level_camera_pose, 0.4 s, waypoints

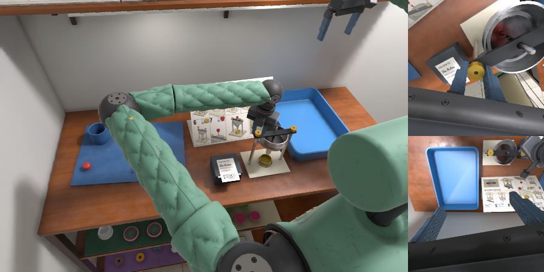R 455 405 831, 0 100 0, -91 0 -41, 110. L 251 771 705, 0 100 0, 86 0 -50, 26. Base. Camera 1004, 3 75 66, 100 -4 0
R614601458500600500409500459110 L563693426500600500586500450026 B500500500

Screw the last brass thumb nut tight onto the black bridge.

L563693426500600500543500410000
